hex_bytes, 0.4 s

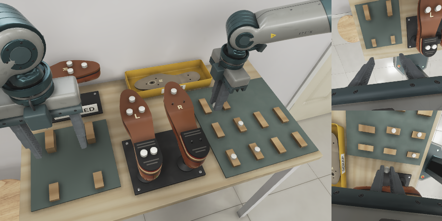R 200 573 496, 0 100 0, 32 0 -95, 17. L -184 460 262, 0 100 0, 95 0 31, 77. Base. Camera 736, 6 78 62, 100 -7 0

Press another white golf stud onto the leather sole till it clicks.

45D74E644800800800FFF800800800800800800668800800800
